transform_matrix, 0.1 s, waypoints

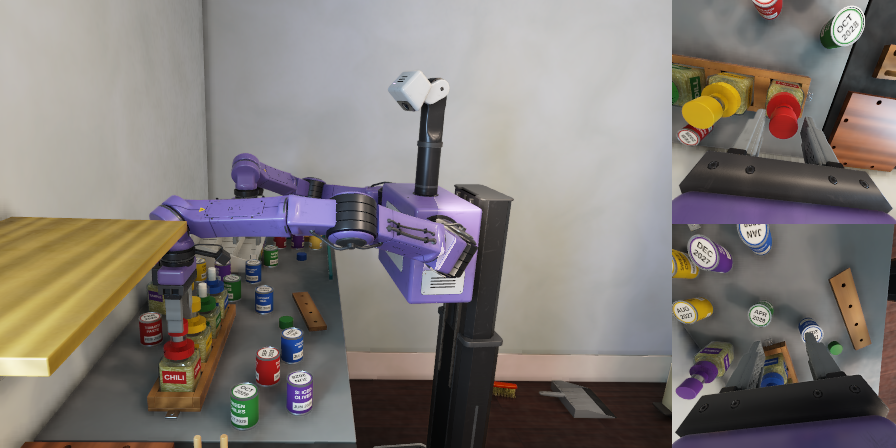R 529 -168 200, 0 0 -100, -98 21 1, 57. L 646 297 176, 0 0 -100, 13 99 0, 50. Base. Camera 476 1222 627, -15 -95 -26, -99 14 4
right matrix: -0.205 -0.979 -0.005 0.529 -0.979 0.205 0.003 -0.168 -0.002 0.005 -1.000 0.200; gripper: 0.057
left matrix: -0.991 0.130 0.001 0.646 0.130 0.991 -0.004 0.297 -0.002 -0.003 -1.000 0.176; gripper: 0.050
base: 0.000 0.000 0.000

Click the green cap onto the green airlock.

right matrix: -0.193 -0.981 -0.003 0.505 -0.981 0.193 0.002 -0.217 -0.001 0.003 -1.000 0.187
left matrix: -0.991 0.136 -0.002 0.637 0.136 0.991 -0.007 0.284 0.001 -0.007 -1.000 0.209
